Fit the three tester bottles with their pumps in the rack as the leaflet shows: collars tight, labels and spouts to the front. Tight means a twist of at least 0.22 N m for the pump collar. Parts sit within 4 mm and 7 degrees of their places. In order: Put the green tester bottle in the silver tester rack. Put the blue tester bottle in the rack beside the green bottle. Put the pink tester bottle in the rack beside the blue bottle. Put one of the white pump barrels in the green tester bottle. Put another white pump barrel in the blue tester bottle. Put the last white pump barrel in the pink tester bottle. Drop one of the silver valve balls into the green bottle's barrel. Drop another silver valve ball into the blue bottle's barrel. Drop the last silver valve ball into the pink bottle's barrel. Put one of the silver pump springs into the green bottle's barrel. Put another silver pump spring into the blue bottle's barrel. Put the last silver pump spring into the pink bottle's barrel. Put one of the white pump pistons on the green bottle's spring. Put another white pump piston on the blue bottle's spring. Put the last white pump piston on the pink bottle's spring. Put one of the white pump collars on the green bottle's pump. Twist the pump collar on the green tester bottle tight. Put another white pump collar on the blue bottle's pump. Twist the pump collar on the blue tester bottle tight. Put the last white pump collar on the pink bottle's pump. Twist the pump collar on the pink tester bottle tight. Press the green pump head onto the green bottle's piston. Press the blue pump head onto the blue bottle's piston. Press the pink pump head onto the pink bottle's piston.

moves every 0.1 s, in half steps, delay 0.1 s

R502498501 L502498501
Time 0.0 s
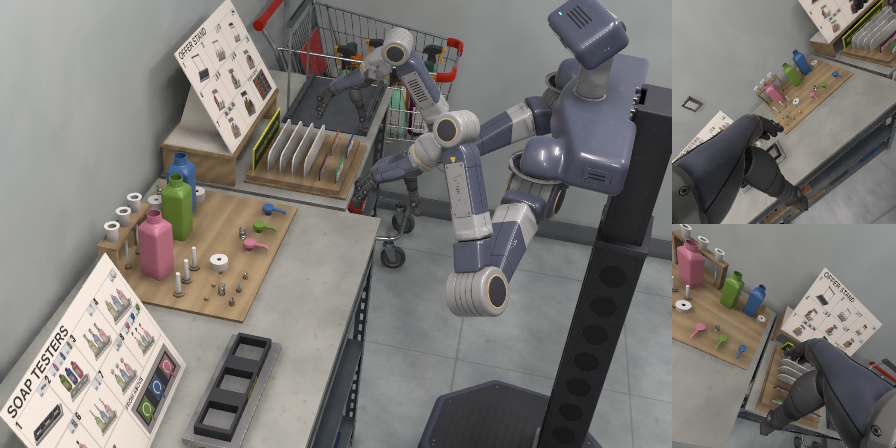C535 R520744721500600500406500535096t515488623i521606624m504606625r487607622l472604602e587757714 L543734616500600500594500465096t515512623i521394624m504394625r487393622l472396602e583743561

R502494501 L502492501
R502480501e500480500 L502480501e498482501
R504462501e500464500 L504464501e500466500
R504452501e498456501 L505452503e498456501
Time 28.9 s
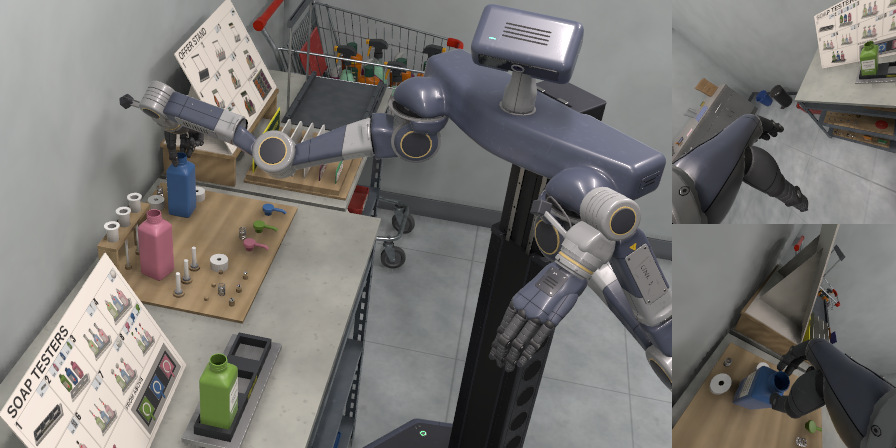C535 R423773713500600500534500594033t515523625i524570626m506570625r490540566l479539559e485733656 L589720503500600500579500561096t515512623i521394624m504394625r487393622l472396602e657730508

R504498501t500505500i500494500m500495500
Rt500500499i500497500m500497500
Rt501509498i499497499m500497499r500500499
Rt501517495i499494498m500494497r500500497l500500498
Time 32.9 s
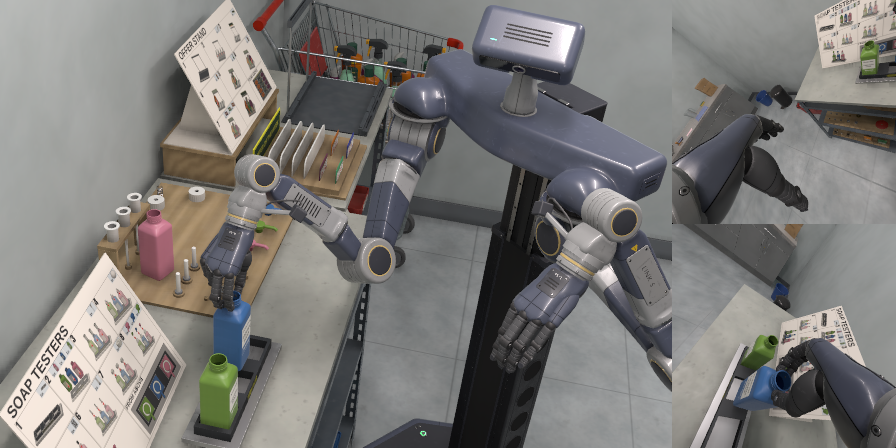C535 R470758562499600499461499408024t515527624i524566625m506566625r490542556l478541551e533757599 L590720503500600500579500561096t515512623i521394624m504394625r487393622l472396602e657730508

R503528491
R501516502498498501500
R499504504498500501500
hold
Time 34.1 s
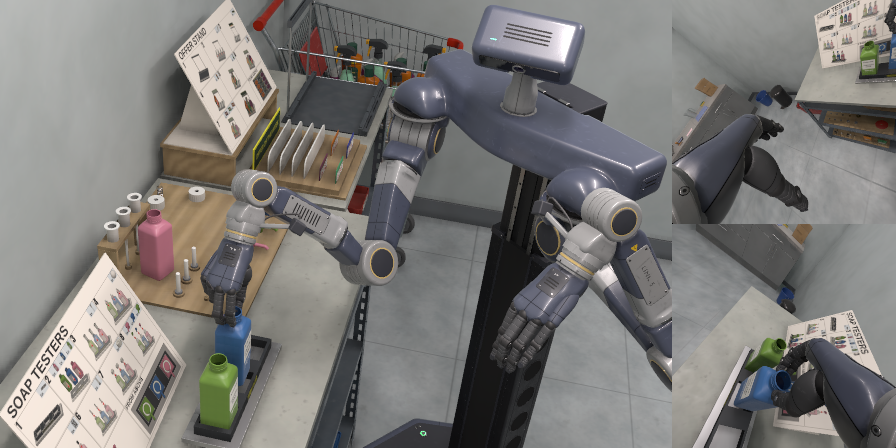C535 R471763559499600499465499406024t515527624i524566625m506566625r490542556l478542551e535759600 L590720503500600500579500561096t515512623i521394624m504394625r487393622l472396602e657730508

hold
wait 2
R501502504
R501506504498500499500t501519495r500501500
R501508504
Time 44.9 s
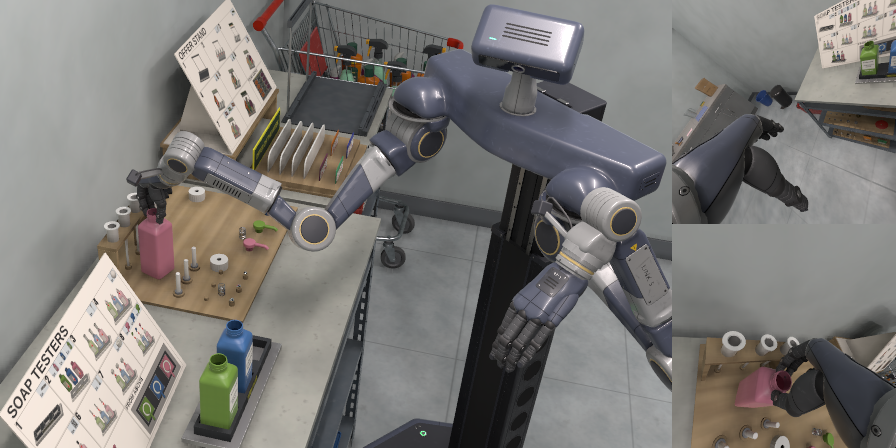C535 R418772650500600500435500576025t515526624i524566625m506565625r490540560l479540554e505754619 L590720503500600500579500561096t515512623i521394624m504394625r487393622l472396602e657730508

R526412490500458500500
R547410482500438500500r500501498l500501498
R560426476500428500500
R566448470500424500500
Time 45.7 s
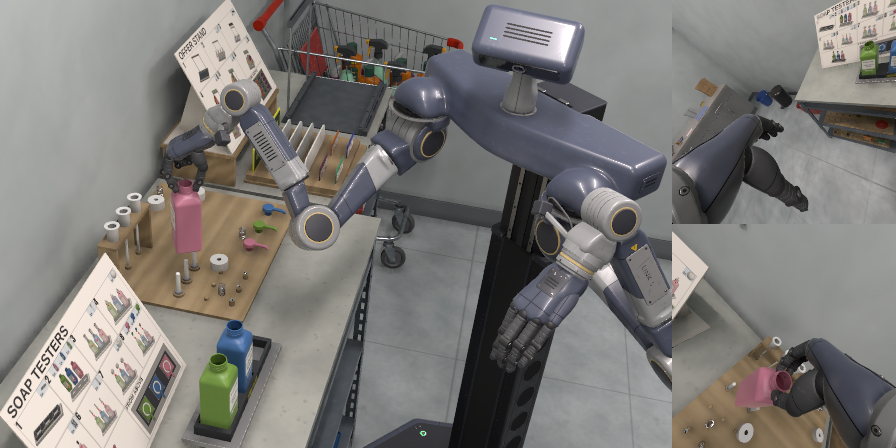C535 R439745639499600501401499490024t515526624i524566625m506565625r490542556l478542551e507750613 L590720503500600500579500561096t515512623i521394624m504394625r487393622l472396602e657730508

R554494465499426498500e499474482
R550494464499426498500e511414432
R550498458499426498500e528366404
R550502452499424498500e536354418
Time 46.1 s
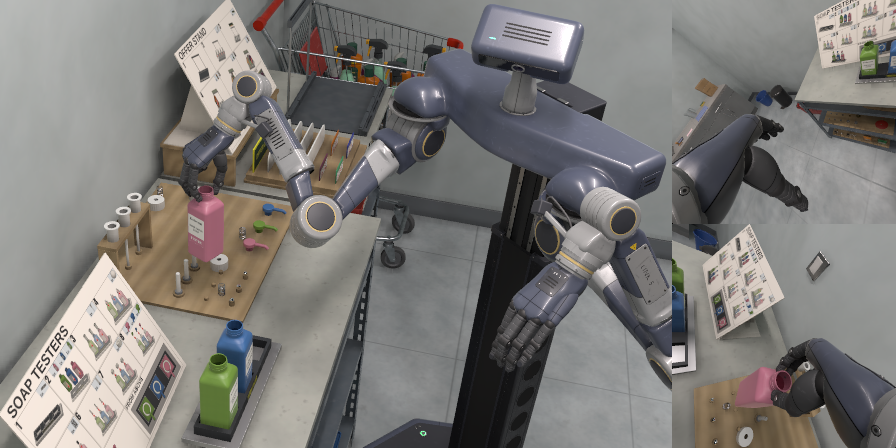C535 R450744631499600500422499438024t515526624i524566625m506565625r490542556l478542551e507741606 L590720503500600500579500561096t515512623i521394624m504394625r487393622l472396602e657730508

R548504450499422498500e533364449
R544504452502422499500e529380473
R540506451502422499500e527400486
R537508447500422500500e525422493
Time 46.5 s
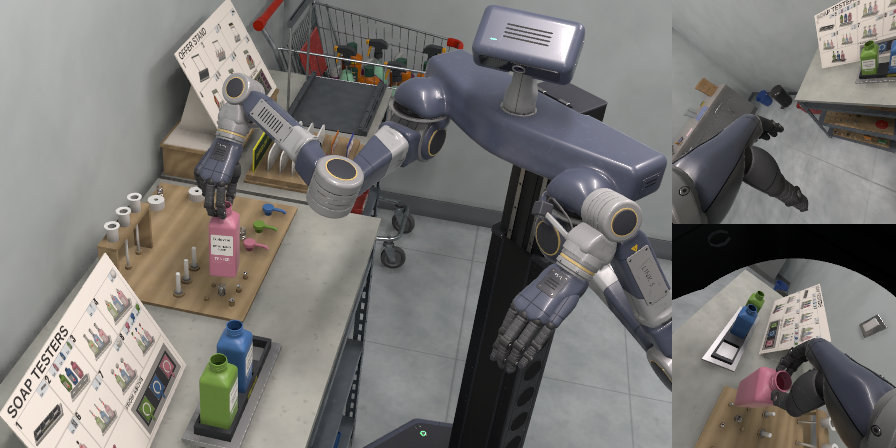C535 R461745619500600500470499405024t515526624i524566625m506565625r490542556l478542551e515711594 L590721503500600500579500561096t515512623i521394624m504394625r487393622l472396602e657730508

R535512444500424500500e522438498
R534514440500424500500e519450501
R531516437500424500500e518464499
R530520433500426500500e516476497
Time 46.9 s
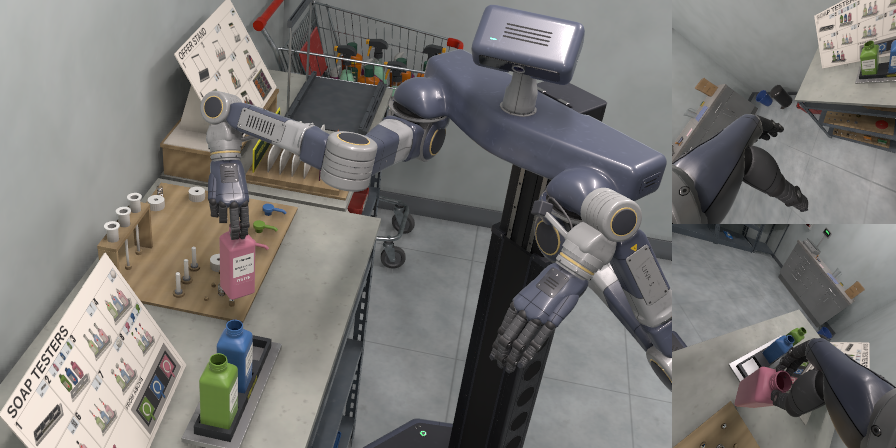C535 R469749605500600500529500404024t515526624i524566625m506565625r490542556l478542551e520697592 L590720503500600500579500561096t515512623i521394624m504394625r487393622l472396602e657730508

R529528429499428498500e511478501
R527532428499432498500e507478504
R523536435498444501500e501486504
R518540447498456501500e498506499
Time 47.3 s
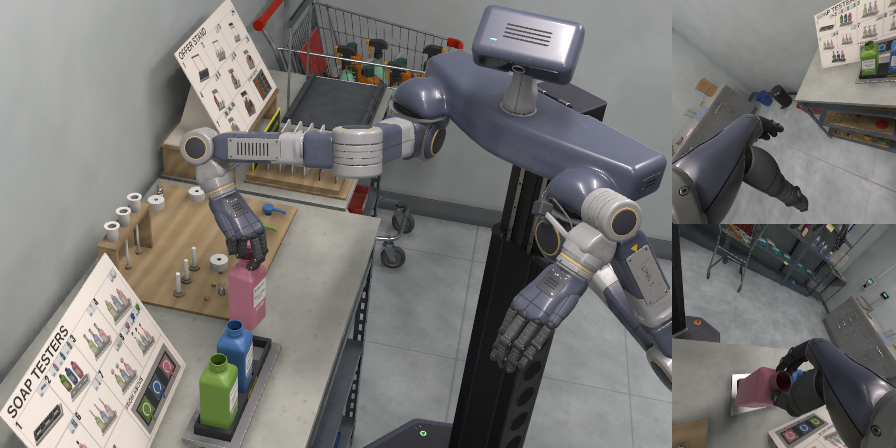C535 R475755589501600500574499433024t515526624i524566625m506565625r490542556l478542551e524691592 L590720503500600500579500561096t515512623i521394624m504394625r487393622l472396602e657730508

R509538468500472500500e493520496
R503534491500488500500
R501520502
R501506504498500499500
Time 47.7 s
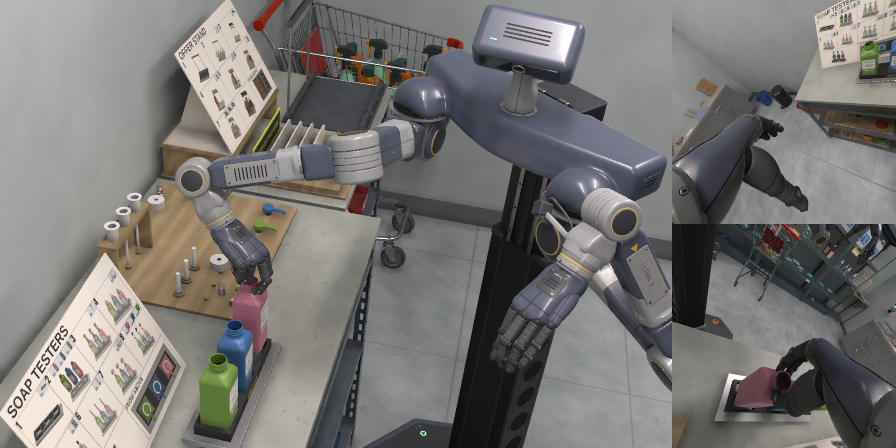C535 R476763582501600500585499447024t515526624i524566625m506565625r490542556l478542551e523694592 L590720503500600500579500561096t515512623i521394624m504394625r487393622l472396602e657730508

hold
hold
hold
hold
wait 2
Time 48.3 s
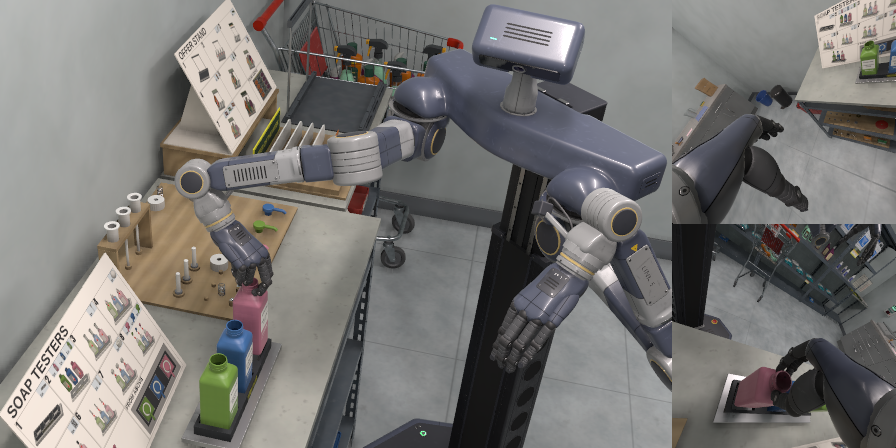C535 R477764582502600500585498447024t515526624i524566625m506565625r490542556l478542551e523694592 L590720503500600500579500561096t515512623i521394624m504394625r487393622l472396602e657730508

hold
R499498504
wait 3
R501502504501498502500
R501504504e499496502
R501508504501498502500e495492506
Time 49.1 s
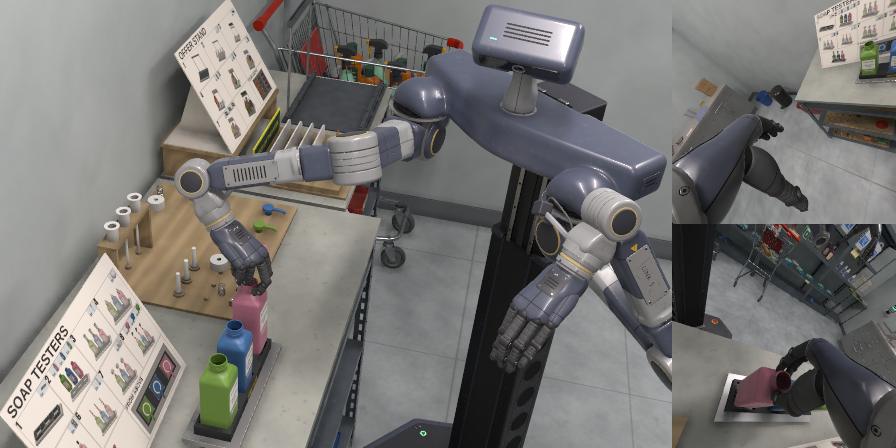C535 R476764583501600500585499448024t515526624i524566625m506565625r490542556l478542551e523694592 L590720503500600500579500561096t515512623i521394624m504394625r487393622l472396602e657730508

R499508504e495498504
R499510504501498502500e496502501
R501510504e496502501
R501510504e496504501
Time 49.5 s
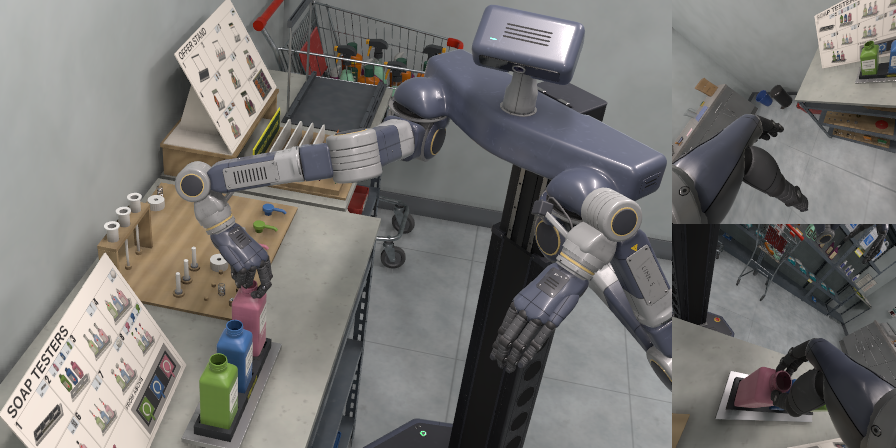C535 R476766583500600500586500449024t515526624i524566625m506565625r490542556l478542551e523693592 L590720503500600500579500561096t515512623i521394624m504394625r487393622l472396602e657730508

R501510502e496504501
R501510502
R501510504
R501510504
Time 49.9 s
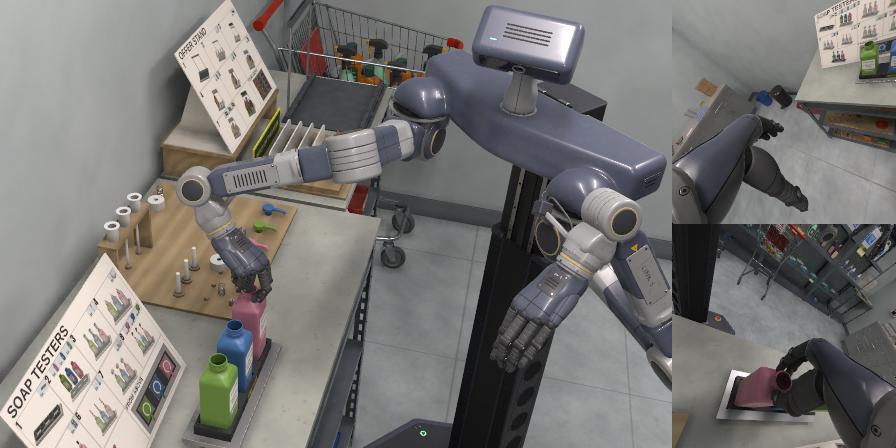C535 R476768583500600500586501449024t515526624i524566625m506565625r490542556l478542551e522694592 L590720503500600500579500561096t515512623i521394624m504394625r487393622l472396602e657730508

R501510504
R501510502
R501510502
R501508504
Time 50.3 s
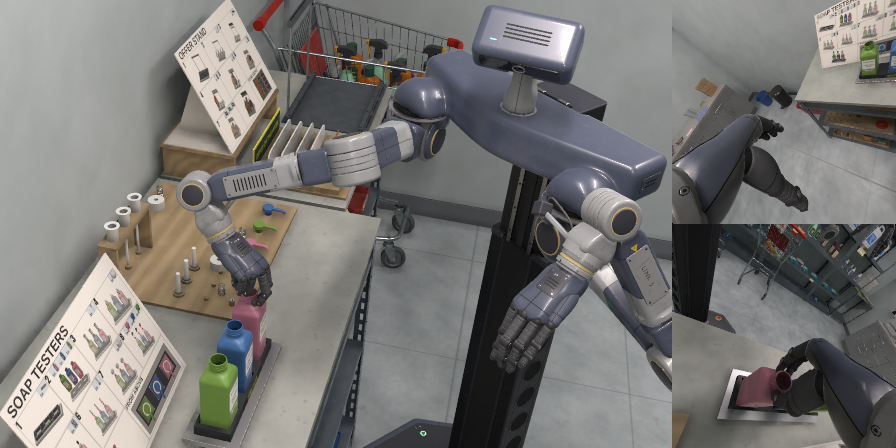C535 R476771583500600500586501449024t515526624i524566625m506565625r490542556l478542551e522695592 L590720503500600500579500561096t515512623i521394624m504394625r487393622l472396602e657730508

hold
hold
R501500502500498500500t501517495i499492498m500493498r500501500
R501500502500496500500t500506498i500497499m500497499
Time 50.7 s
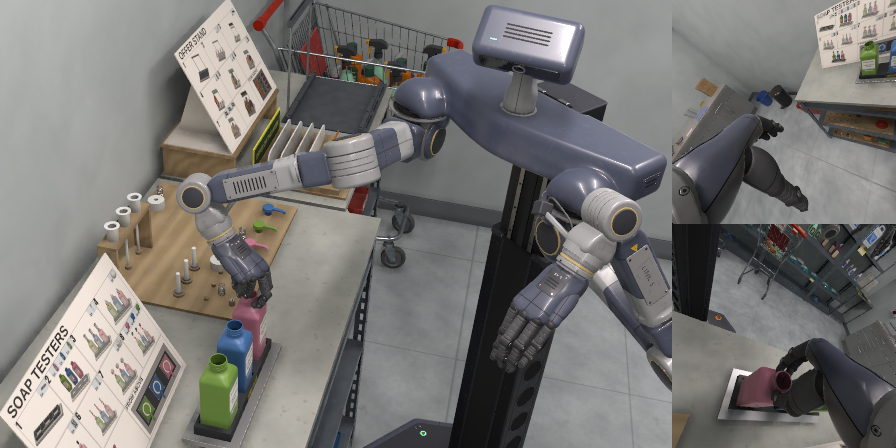C535 R476772583500600500586501449024t515526624i524566625m506565625r490542556l478542551e522696592 L590720503500600500579500561096t515512623i521394624m504394625r487393622l472396602e657730508

R499500502500496500500t500499500i500501500m500501500r500499500
Rt500498500i500502500m500502500r500499500
Rt500497500i500503500m500503500
R501500504t500496500i500504500m500504500
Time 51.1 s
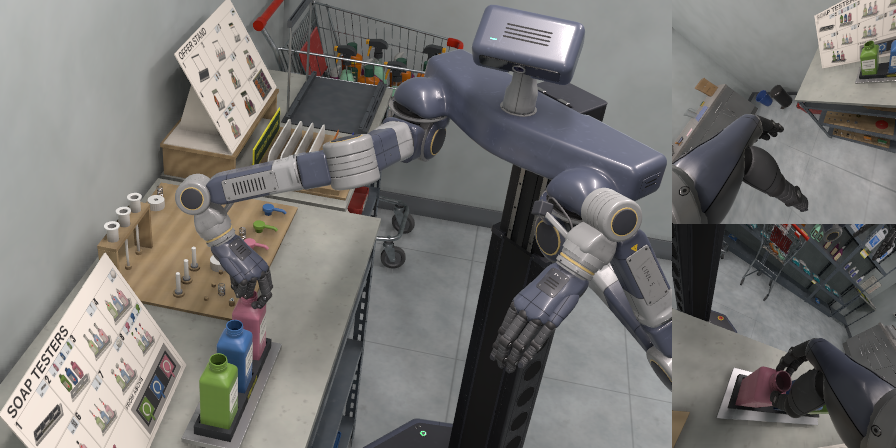C535 R476772583500600501587501451028t516524624i524568625m506567625r490541556l478542551e521696592 L590720503500600500579500561096t515512623i521394624m504394625r487393622l472396602e657730508

Rt500492500i500509500m500510500r500499504l500500503
Rr500499503l500499503
Rr500499507l501498506
Rl500499503
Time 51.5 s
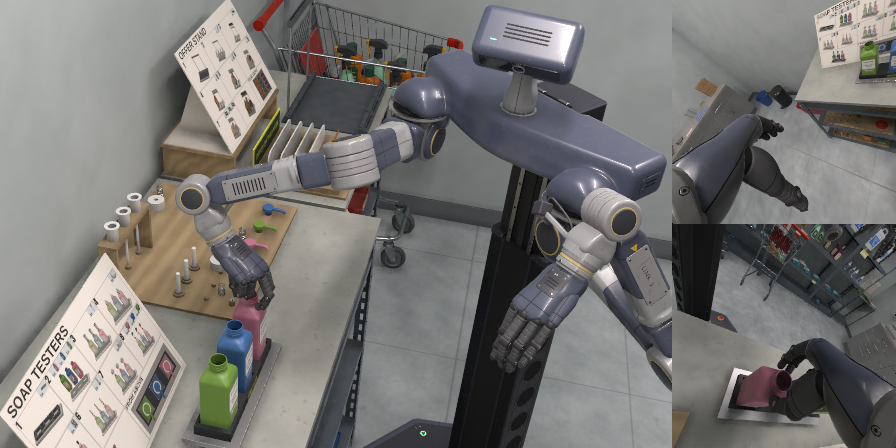C535 R476772583500600501587501451044t515517624i524576625m506576625r490541559l478541553e522697592 L590720503500600500579500561096t515512623i521394624m504394625r487393622l472396602e657730508

R501494504t499500500r500500503
R501472504r500500502l500500502
R498448507498504501500t500501500r500500502
R482444524498514501500r500500502
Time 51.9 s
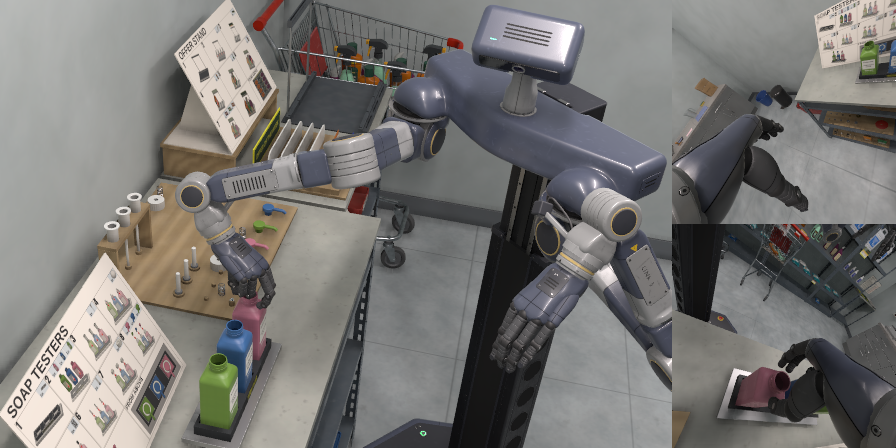C535 R476770583500600501587501451047t515516624i524578625m506578625r490540564l478540556e522695592 L590720503500600500579500561096t515512623i521394624m504394625r487393622l472396602e657730508

R464450546500526500500l501500501e472472527
R444460571499544498500r500500501e455476538
R428468588499558498500l500500501e447484545
R423474592500568500500l500499501e448484549
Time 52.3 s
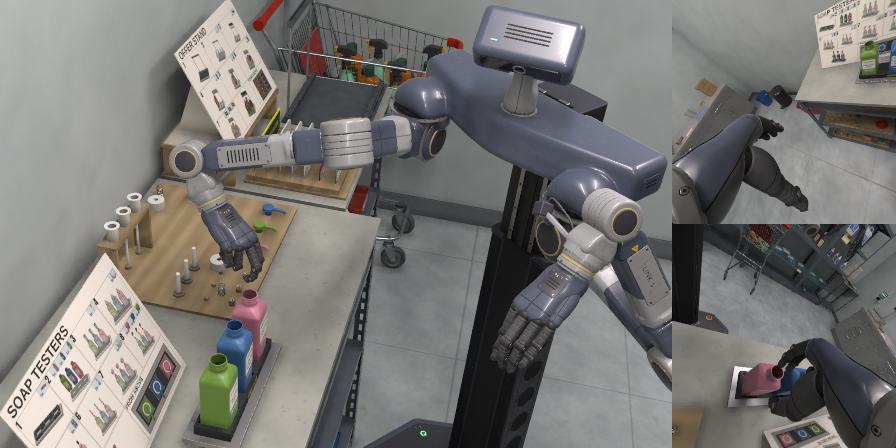C535 R469758592500600500575500434046t515517624i524578625m506578625r490540566l479540558e517689597 L590720503500600501579500561096t515512623i521394624m504394625r487393622l472396602e657730508

R424480589501574502500e455486547
R429484586501576502500e462490542
R435488582500576500500e468492539
R438490579500576500500e474494533
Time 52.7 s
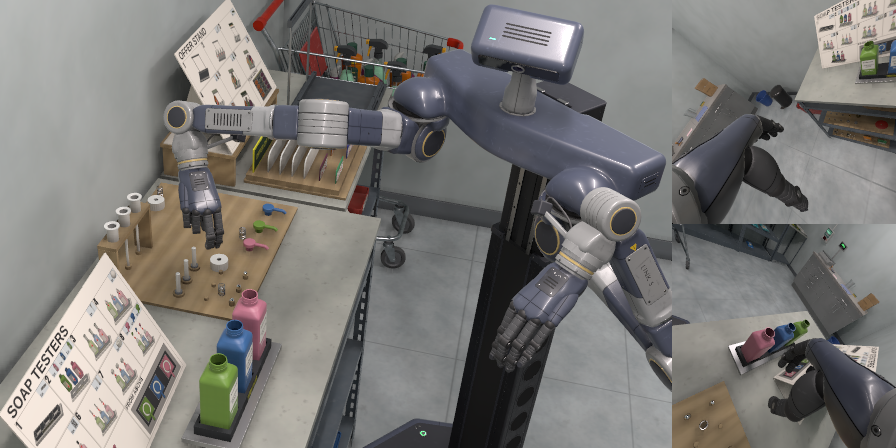C535 R451754611500600500529500404046t515517624i524578625m506578625r490540566l479539559e507686608 L590720503500600500579500561096t515512623i521394624m504394625r487393622l472396602e657730508

R437492577501574502500e479498527
R435496577501574502500e483502522
R435496577501576502500e481522512
R435498577501576502500
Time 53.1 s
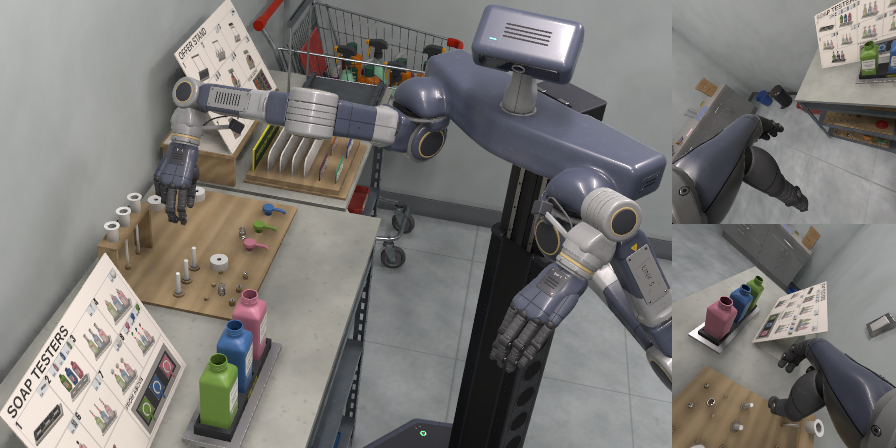C535 R437752628500600500471500404046t515517624i524578625m506578625r490540566l479539559e502685614 L590720503500600500579500561096t515512623i521394624m504394625r487393622l472396602e657730508

R433500578501576502500
R429504584501576502500
R426508589501574502500e474524526
R425512587501566502500e470528534
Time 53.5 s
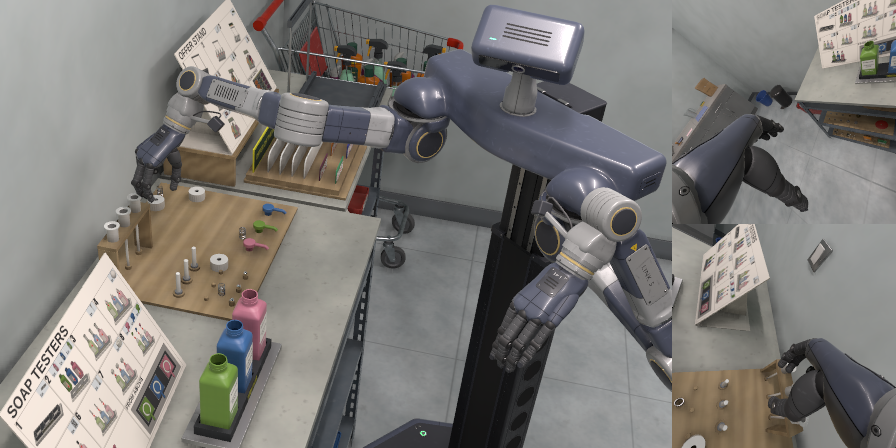C535 R421752646500600500423500437046t515517624i524578625m506578625r490540566l479539559e497691618 L590720503500600500579500561096t515512623i521394624m504394625r487393622l472396602e657730508

R430518581501556502500e470534538
R445526566501542502500
R460532547502528501500
R478534525502514501500
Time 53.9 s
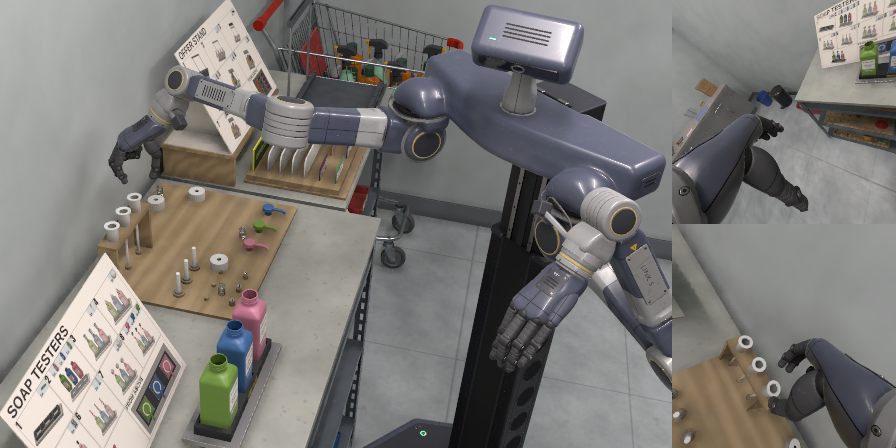C535 R406756664500600499403500475046t515517624i524578625m506578625r490540566l479539559e490697626 L590720503500600500579500561096t515512623i521394624m504394625r487393622l472396602e657730508

R494530508501506502500
R502518499
hold
hold
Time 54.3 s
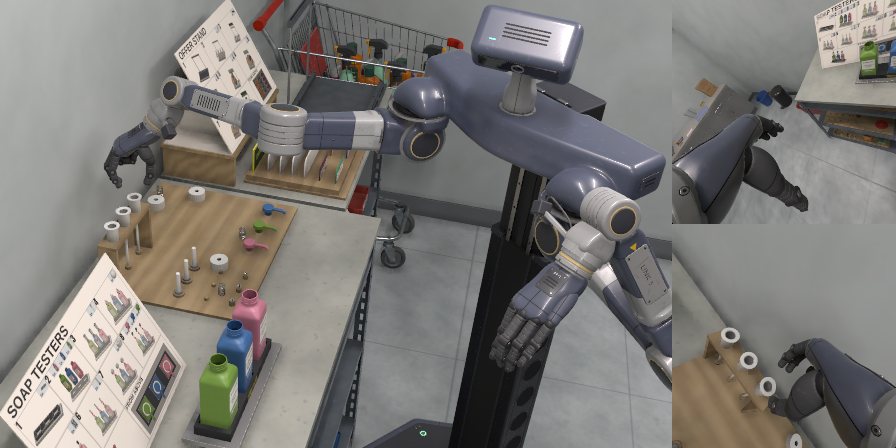C535 R403762667499600500401499483046t515517624i524578625m506578625r490540566l479539559e489702628 L590720503500600500579500561096t515512623i521394624m504394625r487393622l472396602e657730508

hold
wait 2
R502498499
hold
hold
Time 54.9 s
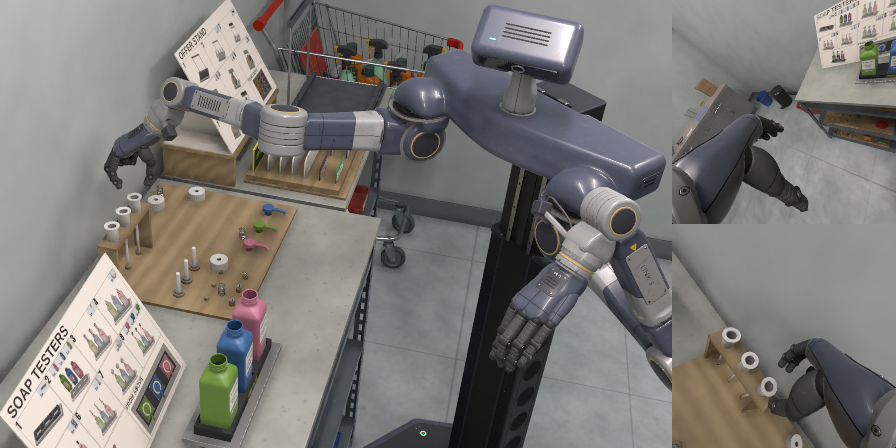C535 R403763667499600500402499483046t515517624i524578625m506578625r490540566l479539559e489702628 L590720503500600500579500561096t515512623i521394624m504394625r487393622l472396602e657730508

hold
R502522501499500498500t500505500i500495500m500496500
R502542501
R501544502i500495500m500496500e497518503
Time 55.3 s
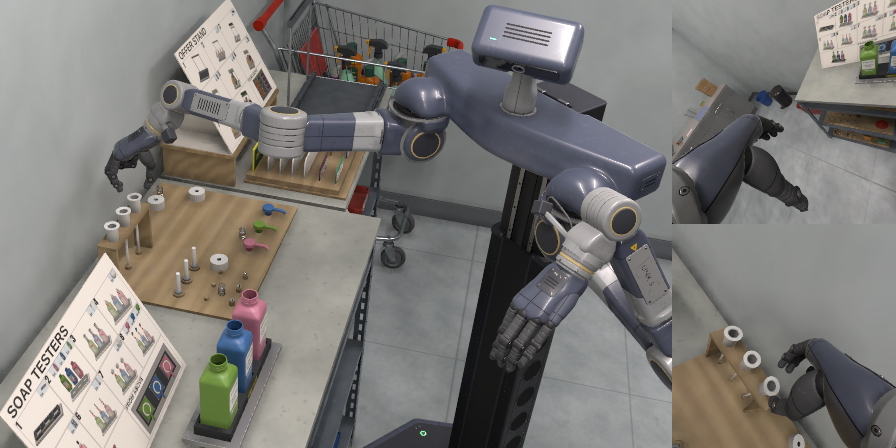C535 R404766666500600500402500483042t515519624i524575625m506576625r490540566l479539559e489703628 L590720503500600500579500561096t515512623i521394624m504394625r487393622l472396602e657730508

R500532500t500504500i500495500m500496500e499508502
R502516501t500504500i500495500m500496500e500508500
Rt500504500i500495500m500496500
Rt500504500i500495500m500496500
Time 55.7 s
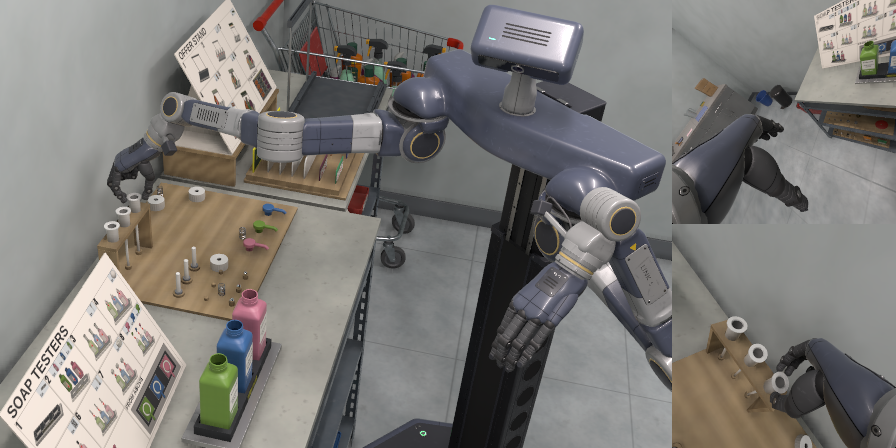C535 R403772667500600500402500483031t515524624i524569625m506571625r490540566l479539559e488706628 L590720503500600500579500561096t515512623i521394624m504394625r487393622l472396602e657730508

R502498499t500504500i499495500m500496500
Rt500499500i499500500m500496500
Rt500503499i499498499m500499500
Rt501509498i500496499m500499499r500500498l500500499
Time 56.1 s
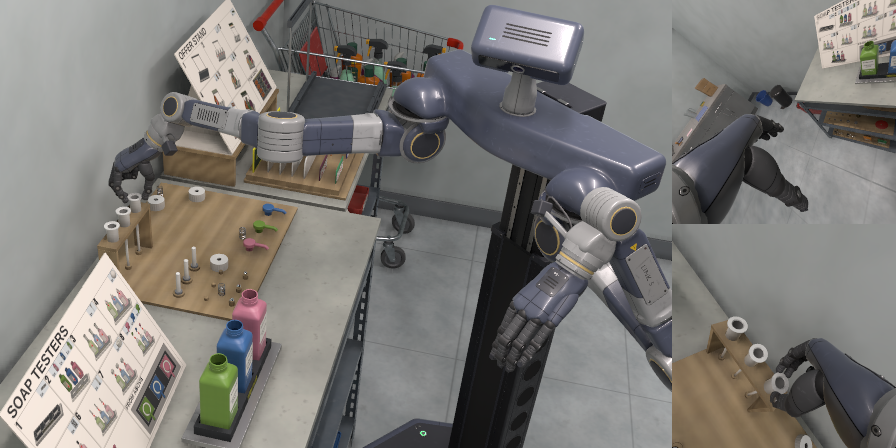C535 R403772666500600500402500483029t515523625i524567626m506567625r490540566l479539559e488706628 L590720503500600500579500561096t515512623i521394624m504394625r487393622l472396602e657730508

Rt501511498i500495499m500498499r500500497l501500497
Rt500508498i500496499m500498499r500500497
Ri499495499m500497499r500500497l501501497
R502492501r500500497
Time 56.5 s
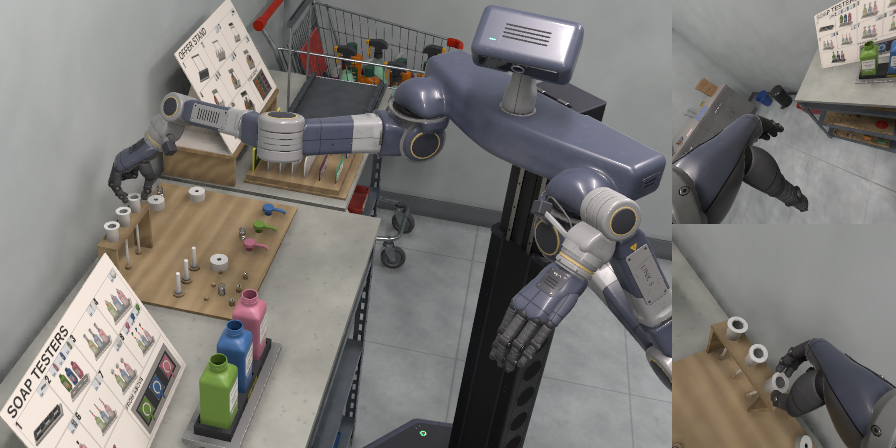C535 R403772666500600500402500483027t515526624i524566626m506568625r490540563l479539557e488706628 L590720503500600500579500561096t515512623i521394624m504394625r487393622l472396602e657730508

R501462502t501508499r500500497l500500498
R501428502r500500497l500500498
R502400501l500501498e507454502
R502386501r500501498l500501498e510446505
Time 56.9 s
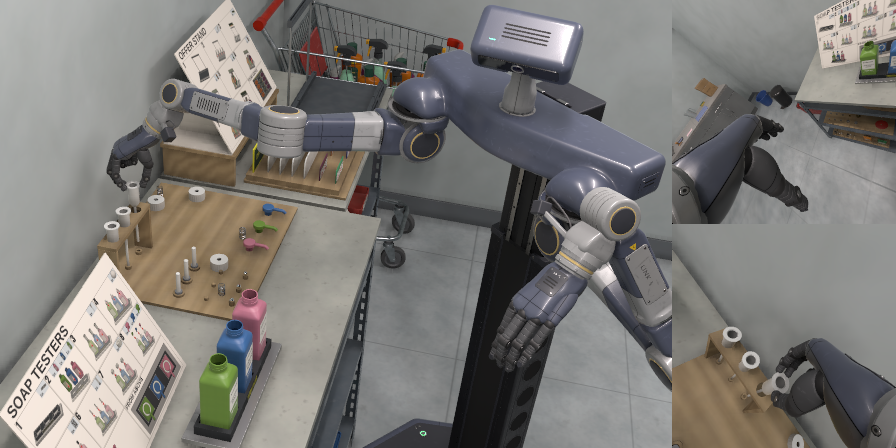C535 R403761667500600500402500483026t514526624i524566626m506568625r490540560l479540554e488703628 L589720503500600500579500561096t515512623i521394624m504394625r487393622l472396602e657730508

R502392501e507454510
R504408499e505462511
R506428492500498500500t502508498r500501499l500501499
R511444480502496499500
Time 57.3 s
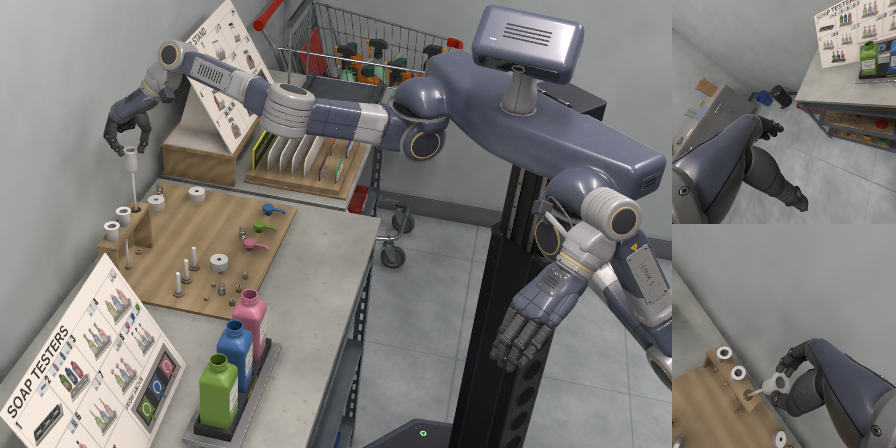C535 R404739666500600500402500482026t515526624i524566626m506568625r490541558l479541552e491692629 L590720503500600500579500561096t515512623i521394624m504394625r487393622l472396602e657730508

R526452448500494500500
R543458419500492500500m500496499r499501499
R552464399500488500500t501509498i499494498
R556470392499486498500t501510498e548506423
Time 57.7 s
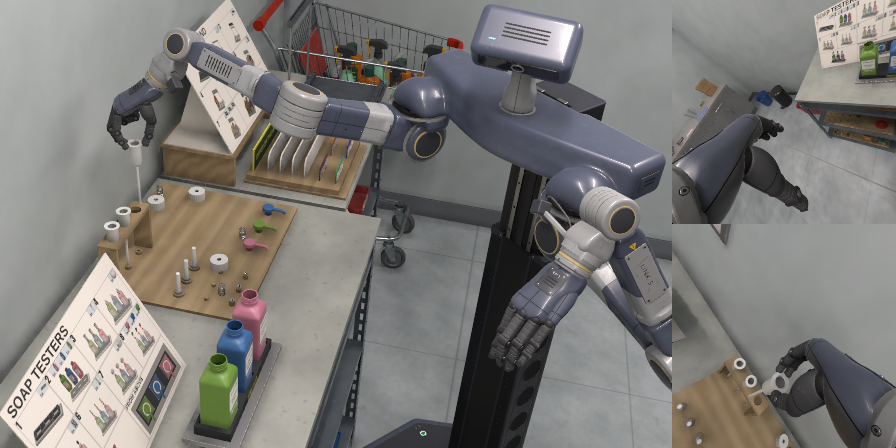C535 R410729652500600500403500477026t515526624i524566626m506568625r490542557l478541552e496687621 L589720503500600500579500561096t515512623i521394624m504394625r487393622l472396602e657730508

R556474392499486498500r500501499e549520425
R554480392500484500500l500500499e555508434
R554482392499482498500e556510442
R556482392499482498500e553518447
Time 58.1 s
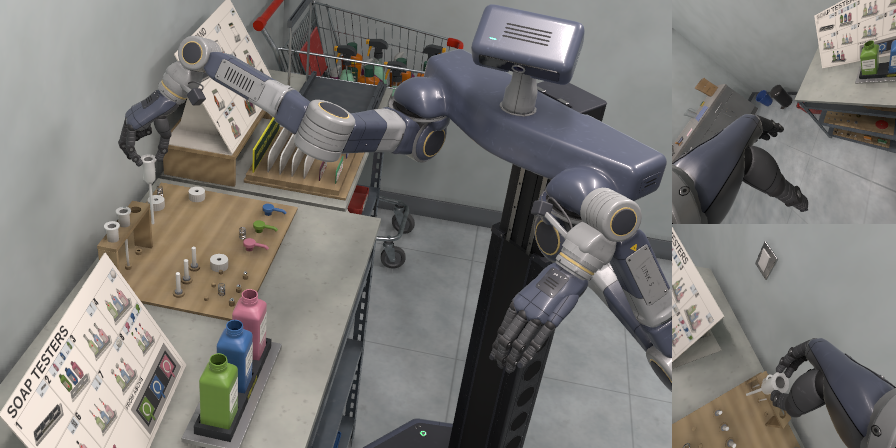C535 R422723627500600500406500466026t515526624i524566625m506567625r490543556l478542551e509688604 L590720503500600500579500561096t515512623i521394624m504394625r487393622l472396602e657730508

R556486392499480498500e559514451
R556488392500480500500e561502459
R554488392500480500500e563500465
R554488392499480498500e556506471
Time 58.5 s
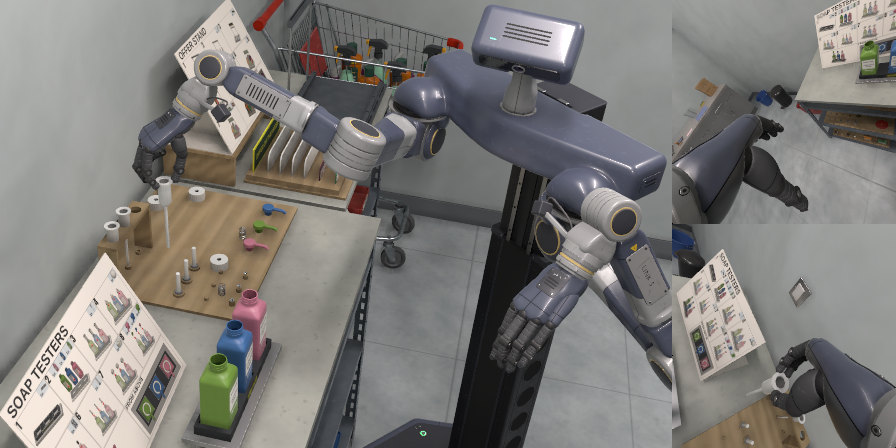C535 R434720603500600501412500452026t515526624i524566625m506567625r490543556l478541551e523690593 L590720503500600500579500561096t515512623i521394624m504394625r487393622l472396602e657730508

R556490392499480498500e546524472
R556492392498480499500
R553496390498482501500
R553496390500482500500e534530482
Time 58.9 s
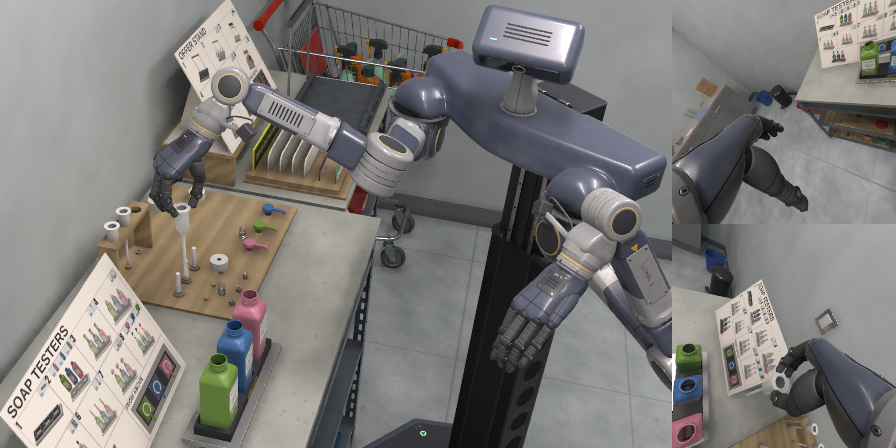C535 R447718578500600500421500439026t515526624i524566625m506567625r490543556l478541551e535694587 L590720503500600500579500561096t515512623i521394624m504394625r487393622l472396602e657730508

R556498392499484498500e529528485
R554504394498486499500e532516488
R552506399498486501500e531510491
R548510407500488500500e526510495
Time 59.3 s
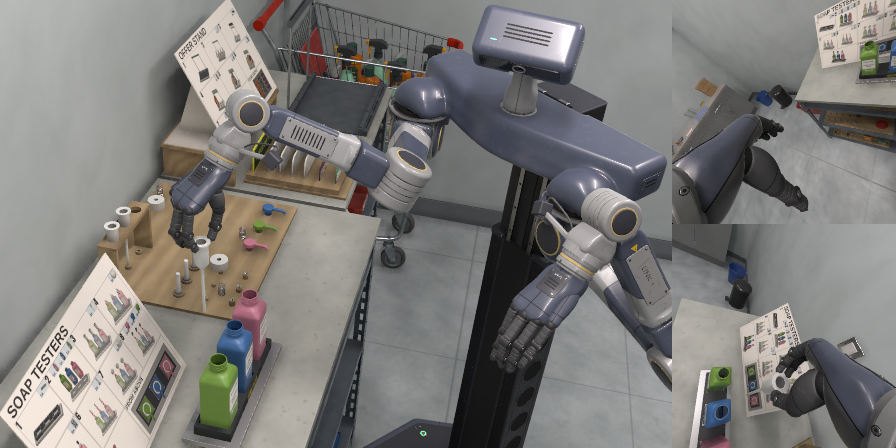C535 R459719553500600500428501430026t515526624i524566625m506567625r490543556l478541551e543699583 L590720503500600500579500561096t515512623i521394624m504394625r487393622l472396602e657730508

R538518424500492500500e517512495
R529522443498494501500
R516526470
R506526492
